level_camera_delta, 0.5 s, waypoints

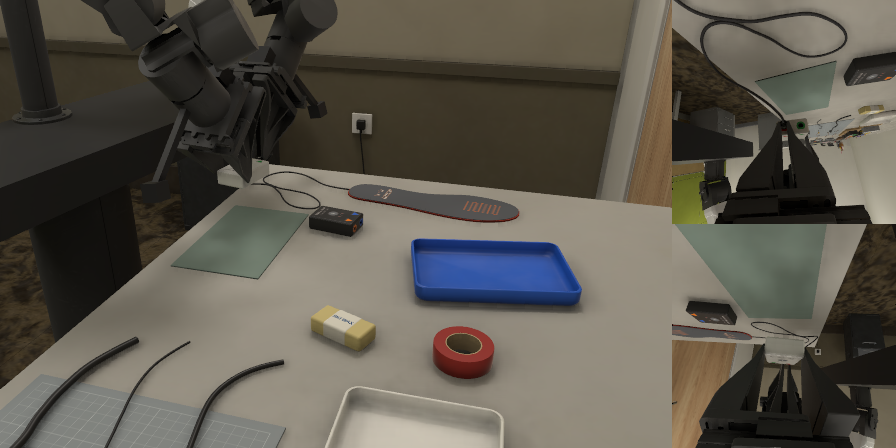R -137 287 763, 33 71 62, -89 2 45, 41. L -104 286 848, -30 69 -66, 89 -4 -45, 7. Camera 1129, 0 43 90, 100 0 0

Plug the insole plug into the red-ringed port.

R500499500500500500490 L497500496502500500493
